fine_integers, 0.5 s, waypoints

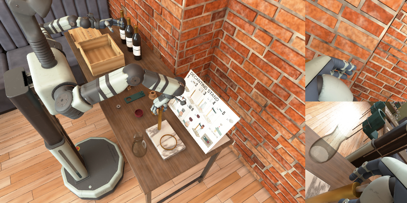R 473 -289 217, 2 -1 -100, -98 20 -2, 33, tips 12 17 105, 20 62 105, 6 62 105, -9 34 55. L 485 270 421, 44 -88 -18, -90 -44 -2, 81, tips 13 10 103, 18 -89 104, 3 -89 105, -11 -90 102. Base. Camera 120 -833 1112, 31 54 -78, 88 -48 1
47346,-28857,21704,-19822,24195,-294,3285,1230,1652,10465,1998,6227,10511,555,6166,10521,-857,3386,5535,48503,27032,42106,16979,-10704,14313,8060,1261,1027,10332,1775,-8897,10428,336,-8946,10526,-1056,-9014,10208,0,0,0

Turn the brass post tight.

47330,-28586,21819,-25290,18512,-284,3311,1204,1635,10480,1986,6245,10485,557,6176,10520,-855,3386,5545,48467,27164,42089,16963,-10692,14319,8060,1259,1026,10332,1776,-8897,10428,336,-8946,10527,-1057,-9014,10208,-5,12,2
